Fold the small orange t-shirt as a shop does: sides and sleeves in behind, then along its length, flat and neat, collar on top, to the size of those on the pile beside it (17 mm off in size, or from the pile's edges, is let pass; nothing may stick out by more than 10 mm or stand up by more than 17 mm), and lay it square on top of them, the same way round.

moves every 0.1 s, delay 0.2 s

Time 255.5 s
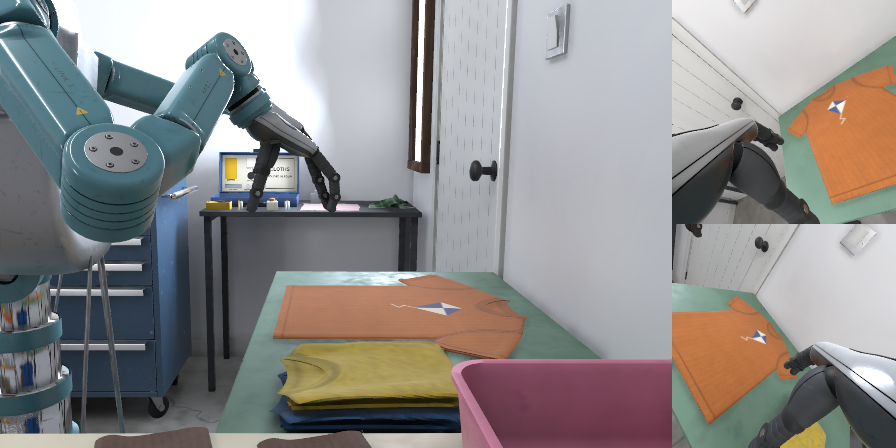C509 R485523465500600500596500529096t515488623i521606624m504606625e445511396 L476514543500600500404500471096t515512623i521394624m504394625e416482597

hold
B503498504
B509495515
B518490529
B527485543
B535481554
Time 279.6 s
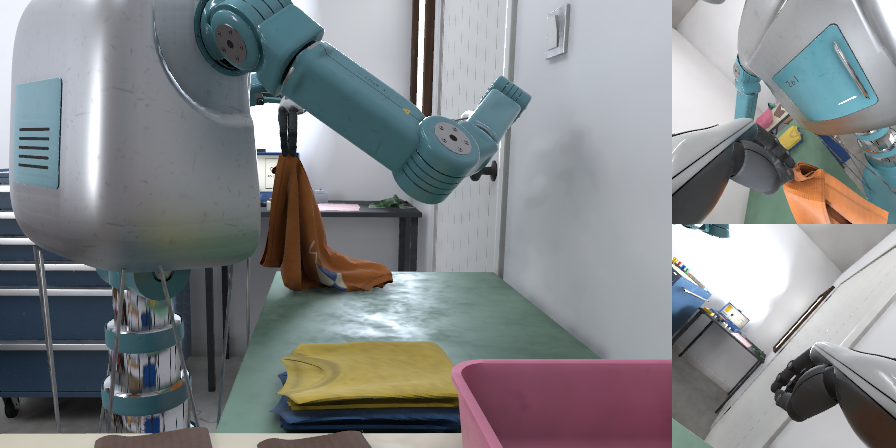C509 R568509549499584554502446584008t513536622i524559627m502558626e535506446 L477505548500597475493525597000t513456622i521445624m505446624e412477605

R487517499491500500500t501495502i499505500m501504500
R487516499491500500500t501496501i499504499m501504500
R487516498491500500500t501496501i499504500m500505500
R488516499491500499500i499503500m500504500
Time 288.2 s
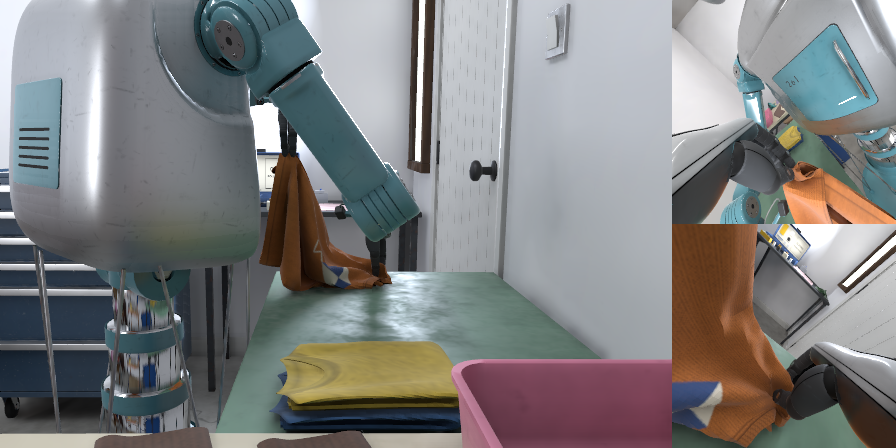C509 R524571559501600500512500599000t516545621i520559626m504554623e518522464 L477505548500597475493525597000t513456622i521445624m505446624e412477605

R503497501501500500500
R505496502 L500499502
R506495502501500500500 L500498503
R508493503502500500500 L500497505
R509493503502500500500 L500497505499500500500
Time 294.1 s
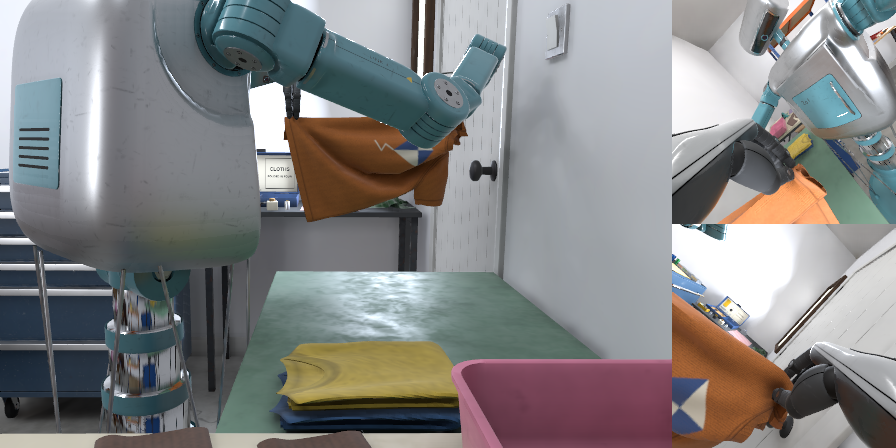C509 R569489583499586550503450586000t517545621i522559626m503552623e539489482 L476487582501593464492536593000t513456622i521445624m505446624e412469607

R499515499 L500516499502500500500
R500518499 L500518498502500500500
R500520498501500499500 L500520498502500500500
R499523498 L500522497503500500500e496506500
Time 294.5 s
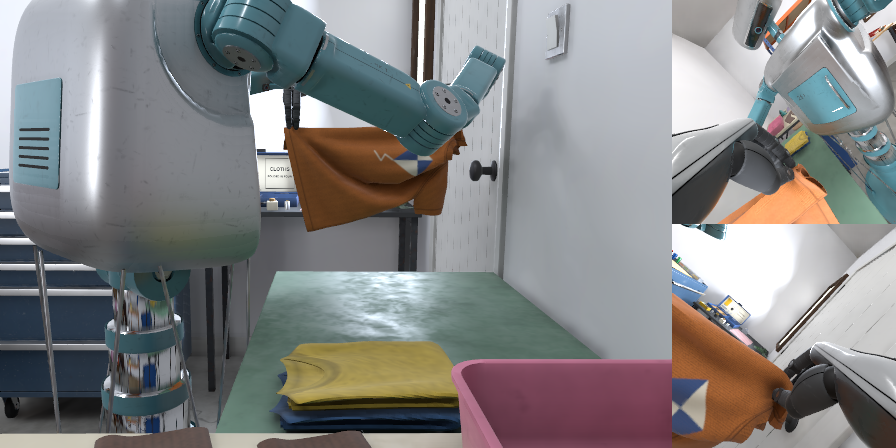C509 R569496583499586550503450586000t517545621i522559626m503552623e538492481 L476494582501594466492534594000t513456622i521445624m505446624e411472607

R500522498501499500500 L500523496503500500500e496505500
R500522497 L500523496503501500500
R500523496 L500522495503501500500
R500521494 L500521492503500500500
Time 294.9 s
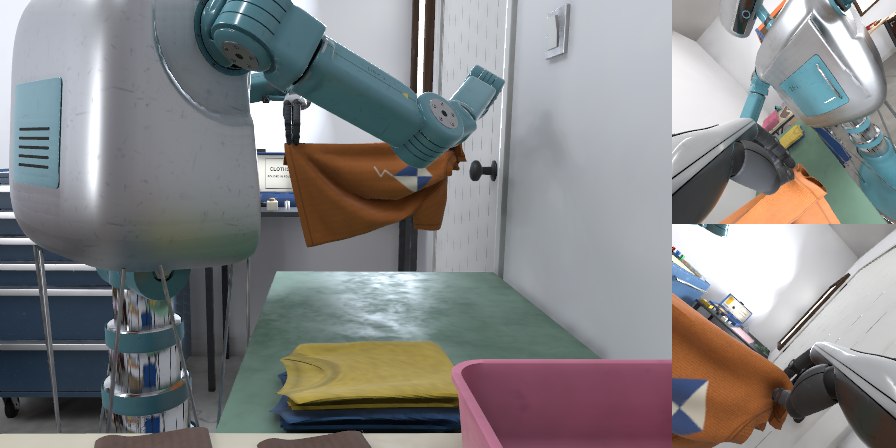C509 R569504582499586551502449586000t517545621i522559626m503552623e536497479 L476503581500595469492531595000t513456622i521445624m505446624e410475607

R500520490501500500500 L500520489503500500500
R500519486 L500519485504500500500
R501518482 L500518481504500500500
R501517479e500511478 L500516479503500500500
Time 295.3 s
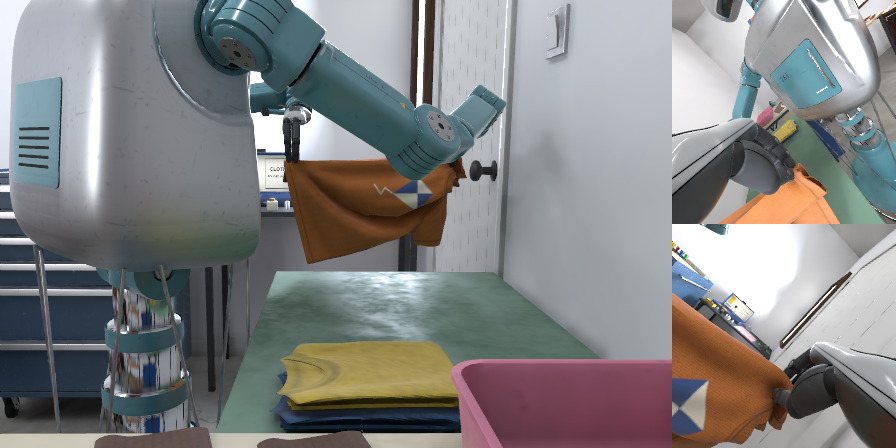C509 R569515578499585552502448585000t517545621i522559626m503552623e534502474 L476513576500597475493525596000t513456622i521445624m505446624e409479606

R501516478e500510476 L500515478503500500500
R500514479501500500500 L501514478503500500500
R500512480 L501513478503500499500e501503499
R501511479 L500512477503500500500e501502499
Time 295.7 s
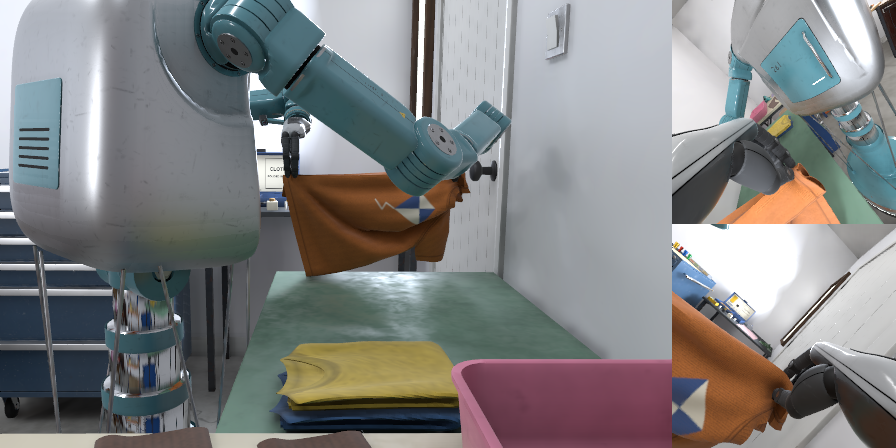C509 R569522569499585553502447585000t517546621i522559626m503552623e534507465 L476520567500598480493520598000t513456622i521445624m505446624e409482606

R501511478 L500511477503500500500
R501511477501500500500 L501510476503500500500
R501510477 L500510476503500500500
R500510477 L500510476503500500500
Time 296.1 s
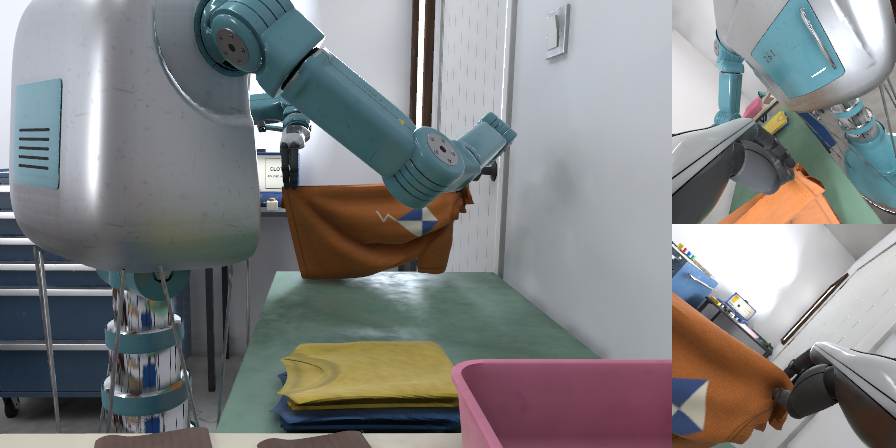C509 R569526561499585553502447585000t517546621i522559626m503552623e532510456 L477524558500599484493516598000t513456622i521445624m505446624e410484605

R500511478 L500511477503500500500
R501511478 L501511477503500500500
R501512478 L501512477503500500500
R500512478501500500500 L501512478503500500500
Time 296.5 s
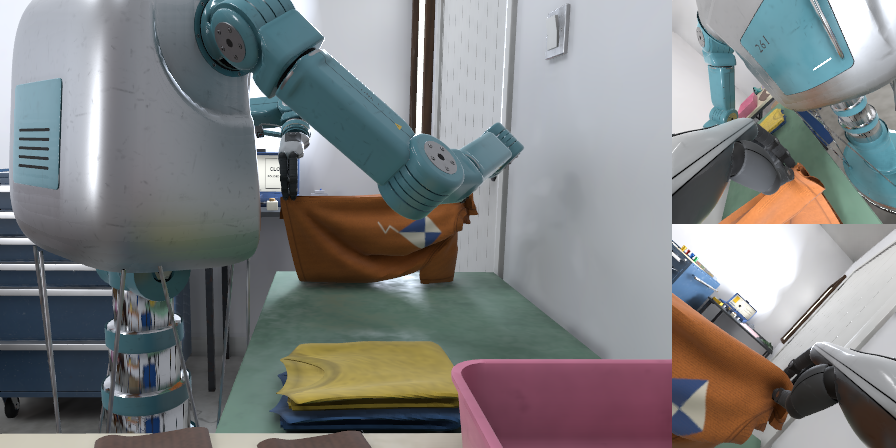C509 R569530551500584554502446584000t517546621i522559626m503552623e530513447 L477529548500599489493511599000t513456622i521445624m505446624e413486603

R500512479 L500512478503500500500
R501513479 L500512478503500500500e510502494
R501513479 L500513477503500500500
R501513479 L501513478503500499500
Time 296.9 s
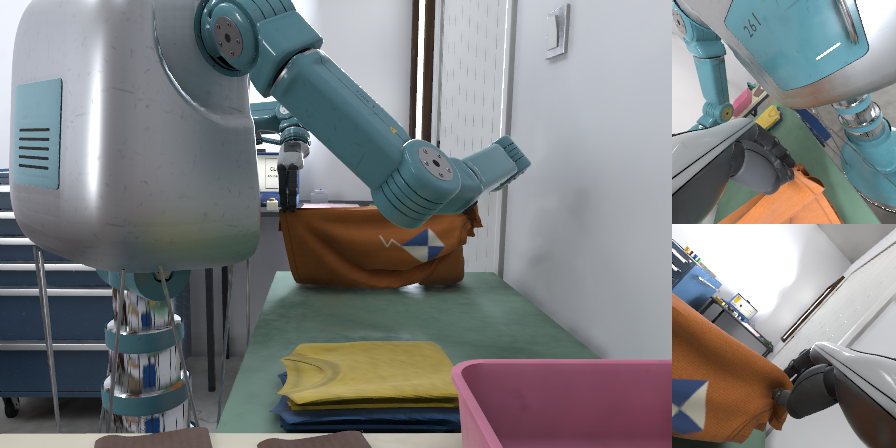C509 R570536540500584555502445584000t517546621i522559626m503552623e527514440 L477535537499600494493506600000t513456622i521445624m505446624e418488600

R500513479501500500500 L500513478503500500500
R500513479 L500513478503500500500
R501514479 L501513478503500500500
R501514479 L501514478503500500500
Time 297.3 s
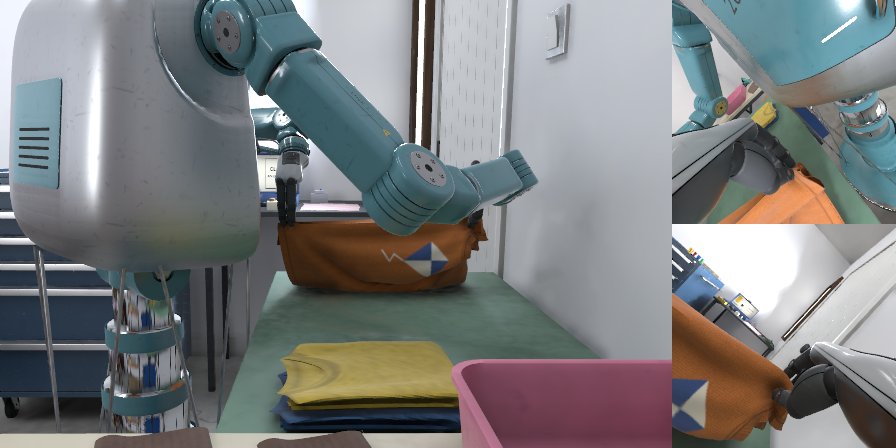C509 R570542531500583555502445583000t517546621i522559626m503552623e523516434 L477541528500600499493501600000t513456622i521445624m505446625e423490596

R500514479 L500514478503500500500
R500515478501499501500 L500514478503500499500
R501515479 L500515478503500499500
R501516480 L500516478503500500500
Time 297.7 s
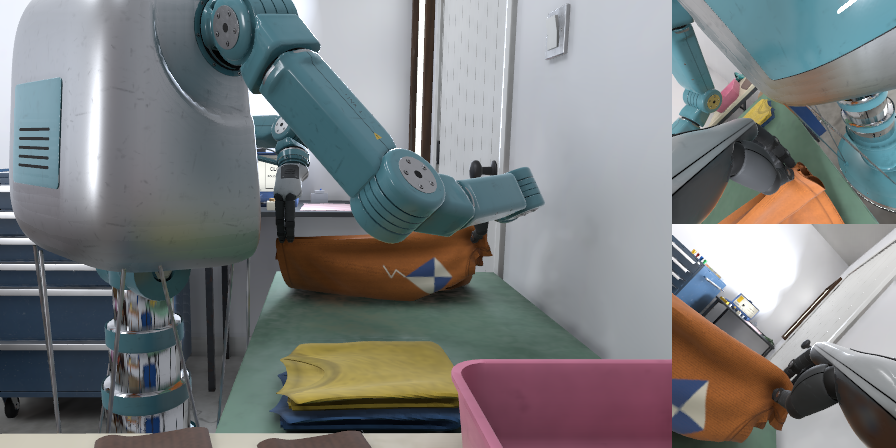C509 R570548522499583556502444583000t517546621i522559626m503552623e519517429 L477547519500600504493496600000t513456622i521445624m505446625e428493591

R500516479 L500516478504500500500
R500516479 L501516478504499500500
R501516479500500500500 L501516478503499500500e514505483
R501516479501500500500 L500516478503500500500e512506482
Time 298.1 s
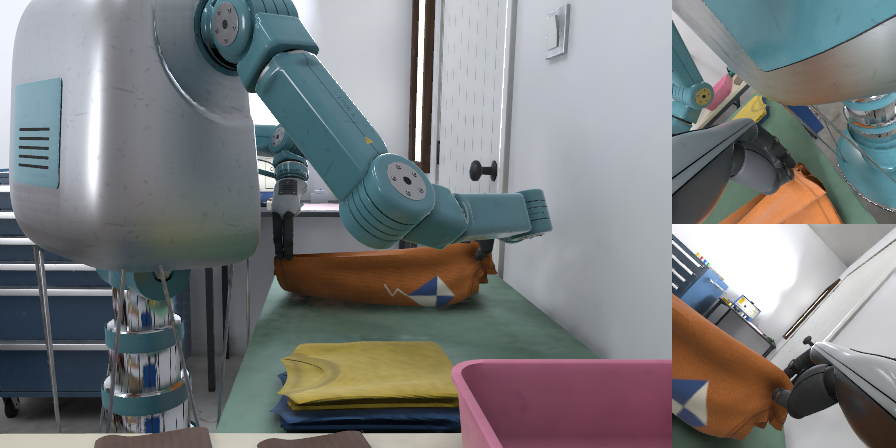C509 R570554514499583556501444583000t517546621i522559626m503552623e516519426 L478553510500600509493491599000t513456622i521445624m505446625e434497584

R500516478 L501516478503500500500e508513479
R500516478 L500516477503500500500e504520476
R500516479 L500516477503500500500e502522475
R501515481500500500500 L501514479503500499500e500521475
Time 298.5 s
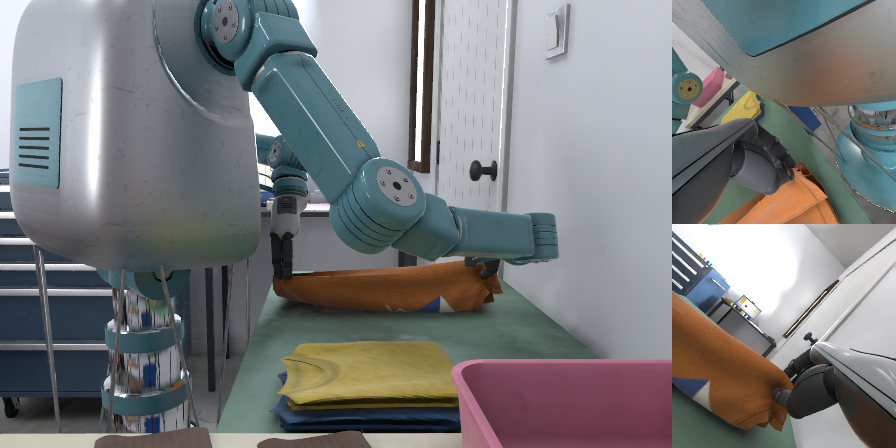C509 R570562503499582557501443582000t517546621i522559626m503552623e513520425 L478561500499599514492486599000t513456622i521445624m505446625e438502574

R501514482 L501513481503500499500e498519476
R500512483 L500512483502500500500e497517477
R500511485500500500500 L500511484502500500500e496516479
R501509487 L500509487e496513482
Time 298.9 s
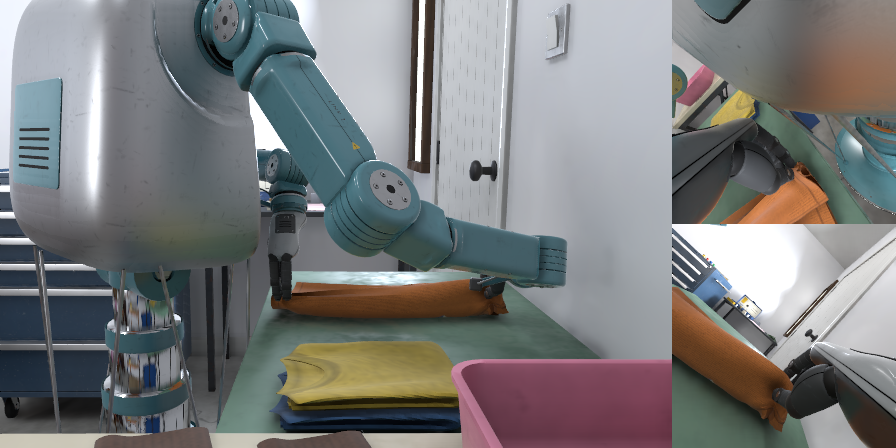C509 R570568495499582557501443582000t517546621i522559626m503552623e512520424 L478567491499598518492482598000t513456622i521445624m505446625e438510564

R501508490 L500508489501500500500e497510485
R500506492500500500500 L500506492501500500500e498507488
R500505494 L500504494e498506490
L500502496501500499500e498504494
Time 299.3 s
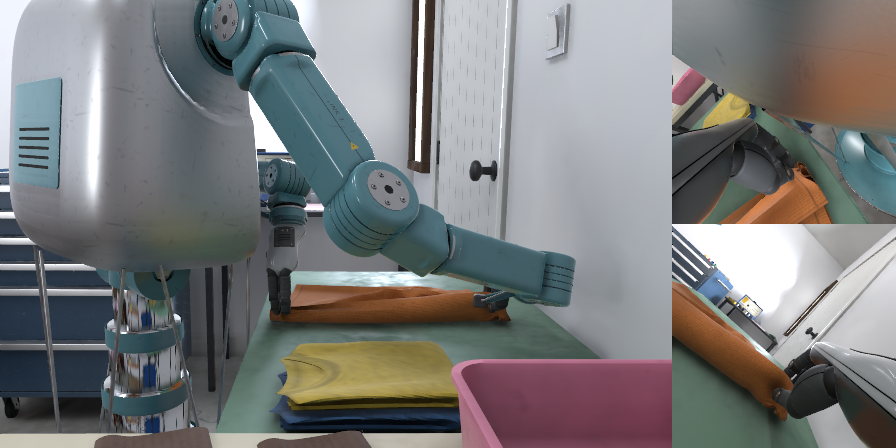C509 R571571491499582558501442582000t517546621i522559626m503552623e512520424 L478571487499598519492481598000t513456622i521445624m505446625e436515557

hold
R500500500 L500500500
hold
Rt502526486
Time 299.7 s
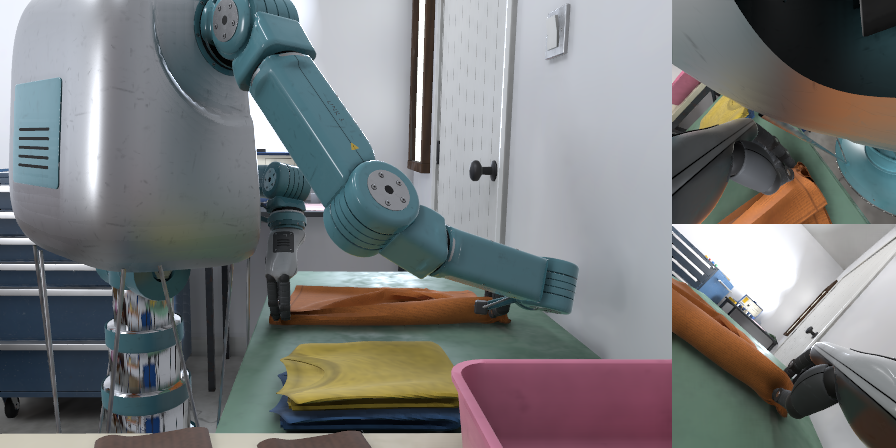C509 R571572490499582558502442582000t517546621i522559626m503552623e512520424 L478571485500598521492479598000t513456622i521445624m505446625e436516555

Rt501519491i498478491m501496498
R500499501t499502499i499490496m501502501
Rt498491503i497499499m501506503
R500499501t498489503i495501499m500506502
R500499502t499487503i497503500m500508502
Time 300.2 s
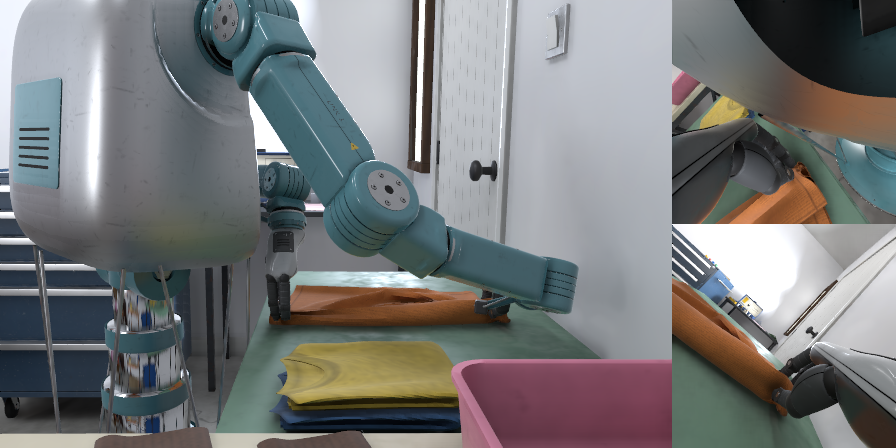C509 R571572490499582558501442582000t517544622i525558626m504554624e512520424 L478571485500598520492480598000t513456622i521445624m505446625e436516555

hold
R500499501t500494500i498505499m500508500
R500499501t500500499i499502499m500505500
R500499501t500498500i500505500m500504500
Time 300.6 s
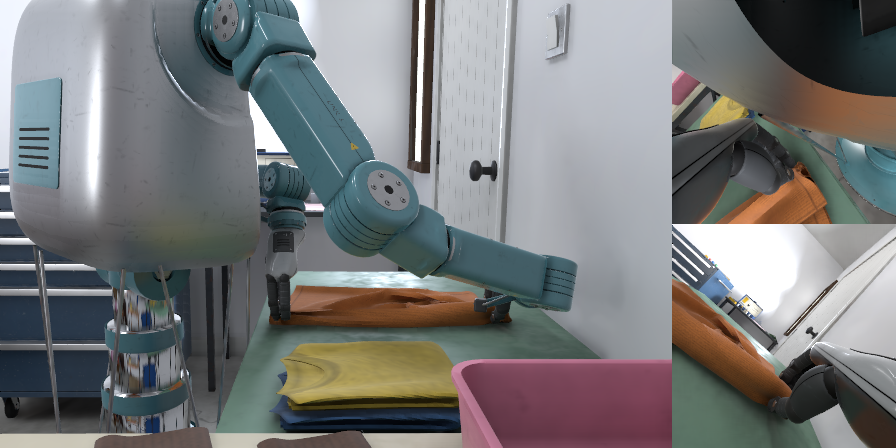C509 R571571491499582558501442582016t515531625i520561626m504562626e512520424 L478571486500598520492480598000t513456622i521445624m505446625e436516555

R500499502t500498500i501503501m500501500
R500499502t500496500i501504501m500502500
Ri501501500m500501500
R500499501t500496500i501503500m500503500
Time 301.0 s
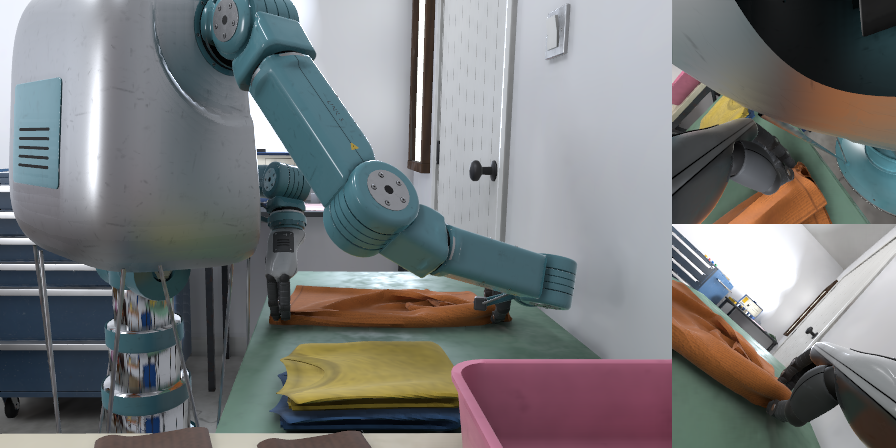C509 R571571491499582558502442582024t515528625i520566626m504567625e512520424 L478571486500598521492480598000t513456622i521445624m505446625e436516555

R500499502
hold
Rm500501500
hold
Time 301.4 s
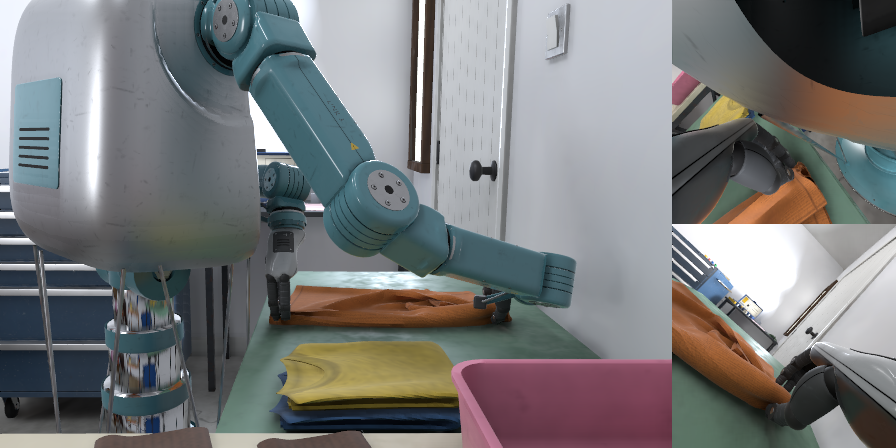C509 R571571492499582558501442582030t515525625i521569626m504569626e512520424 L478571486500598520492480598000t513456622i521445624m505446625e436516555

hold
R500498498t500499500i500501500
R500496496m500501500
R500494494
R500492493t501498500i500502500m500502500
R500490492
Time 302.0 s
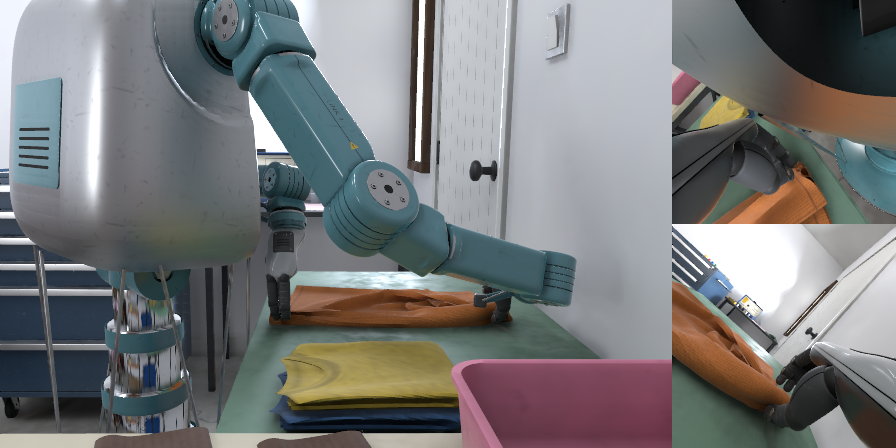C509 R571570491499582558501442582032t515524625i521570626m504570626e512520423 L478571486500598520492480598000t513456622i521445624m505446625e436516555

R500489491
R501487492t500498500i500501500m500501500
R501486494i500502500m500502500
R499485497497500500500e500490485
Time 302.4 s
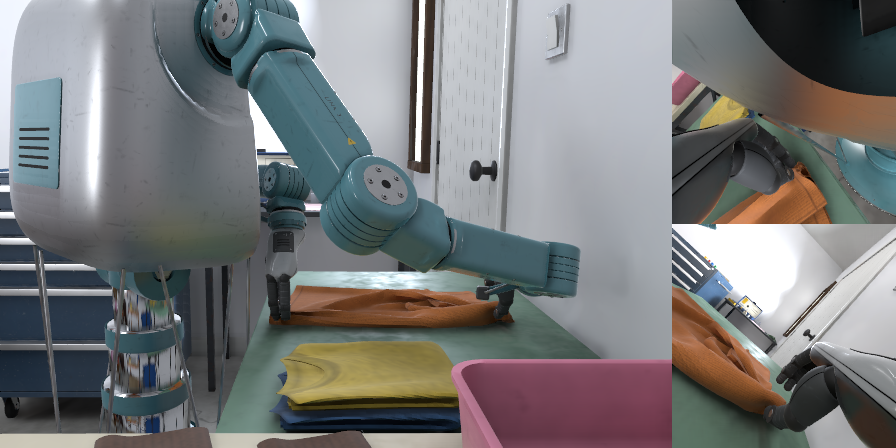C509 R571565487499582557502443582035t515522625i521572626m504572626e511518419 L478571485500598520492480598000t513456622i521445624m505446625e436516555

R498484500494501501500t500499500
R497483501492501501500t500499500
R495483502492501500500t500499500i500501500m500501500
R494483502491501500500t500499500
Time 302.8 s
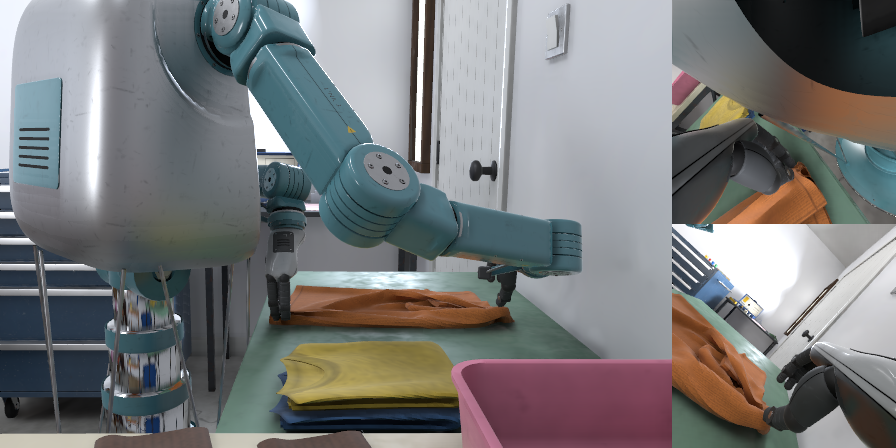C509 R570559486499585552503448585039t515520625i521574626m504574626e511513412 L478571485500598520492480598000t513456622i521445624m505446625e436516555

R493483502491501501500t500498500
R493483503492501501500
R493484504492501500500t500499500
R493485505491502500500
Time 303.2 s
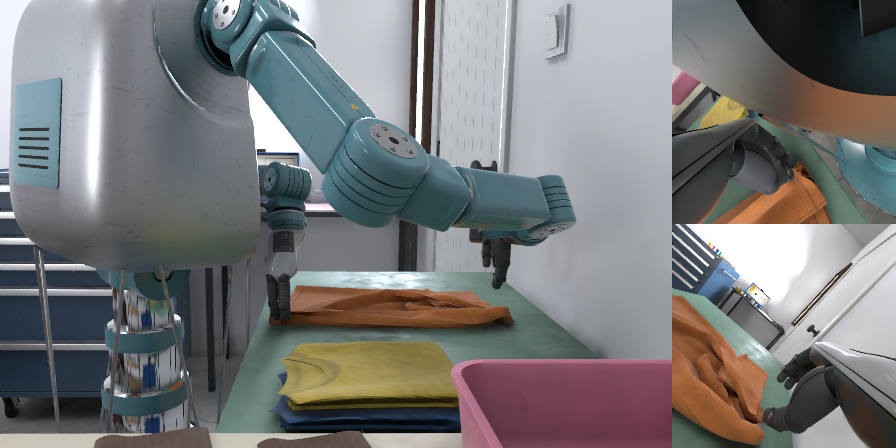C509 R567550487499592539505461592041t515519625i521575626m504575626e513505405 L478571486500598520492480598000t513456622i521445624m505446625e436516555

R493485508490502501500
R492485514490502501500e520470497
R492486519490502500500e524468502
R492487524491501500500e527470509
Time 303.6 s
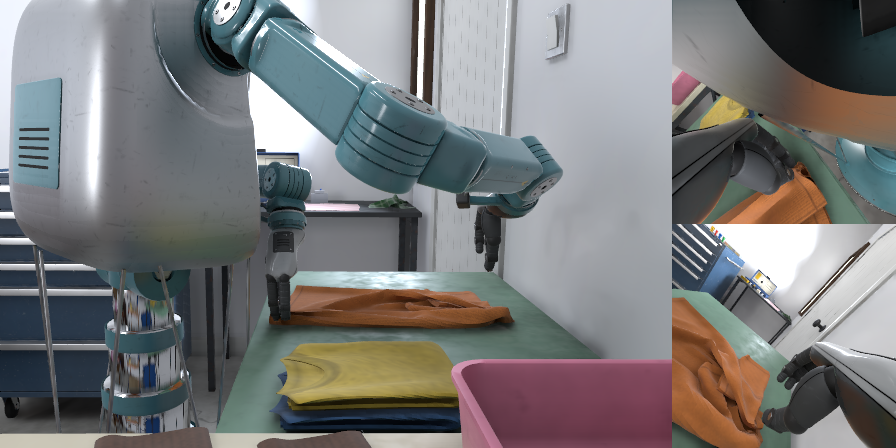C509 R564544490500597525507475597041t515519625i521575626m504575626e519494402 L478571485500598521492480598000t513456622i521445624m505446625e436516555

R492487528491501500500e526479516
R493488529491502500500
R493489529492502501500
R493491527493502501500
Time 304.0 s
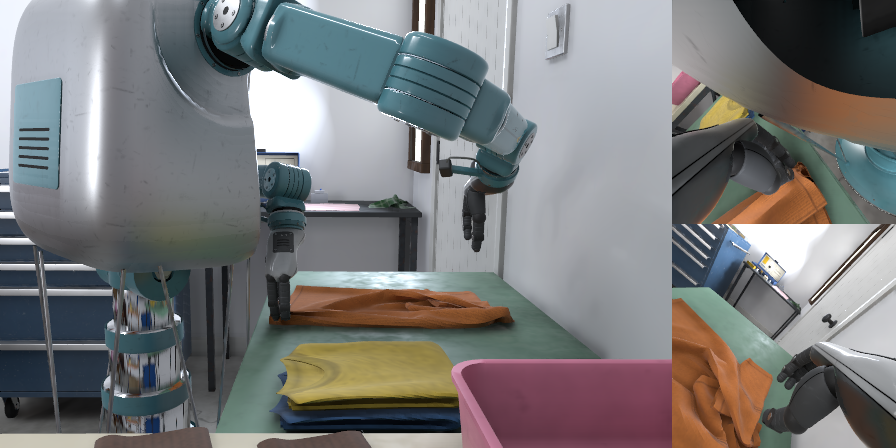C509 R561539499500599513509487599041t515519625i521575626m504575626e530485408 L478571486500598521492479598000t513456622i521445624m505446625e436516555

R495492524494502500500
R496494518496501500500
R497496513497500500500
R498498507
